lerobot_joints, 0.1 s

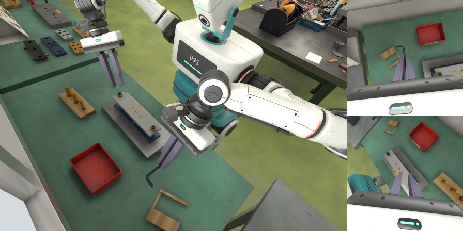R joints 141 44 -125 104 -35 66 -2, 422 -108 190, 0 49 -87, 70 -62 -35, 21. L joints 136 55 -112 115 -77 81 60, 467 236 174, 37 -4 -93, 3 -100 5, 6. Torso joints 223. Base. Camera 631 392 647, -48 -44 -76, -77 63 12
{"right_j1.pos": 141.0, "right_j2.pos": 43.8, "right_j3.pos": -125.2, "right_j4.pos": 103.8, "right_j5.pos": -34.7, "right_j6.pos": 65.5, "right_j7.pos": -1.9, "right_grip.pos": 17, "left_j1.pos": 135.8, "left_j2.pos": 54.9, "left_j3.pos": -112.1, "left_j4.pos": 115.1, "left_j5.pos": -77.5, "left_j6.pos": 80.6, "left_j7.pos": 59.5, "left_grip.pos": 5, "t1.pos": 222.8, "forward.pos": 0.0, "left.pos": 0.0, "turn_left.pos": 0.0}

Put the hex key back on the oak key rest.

{"right_j1.pos": 142.2, "right_j2.pos": 41.0, "right_j3.pos": -125.9, "right_j4.pos": 104.0, "right_j5.pos": -37.0, "right_j6.pos": 67.4, "right_j7.pos": 25.5, "right_grip.pos": 17, "left_j1.pos": 136.7, "left_j2.pos": 54.8, "left_j3.pos": -118.0, "left_j4.pos": 120.0, "left_j5.pos": -89.1, "left_j6.pos": 82.7, "left_j7.pos": 80.1, "left_grip.pos": 0, "t1.pos": 222.3, "forward.pos": -0.2, "left.pos": 0.0, "turn_left.pos": 0.0}
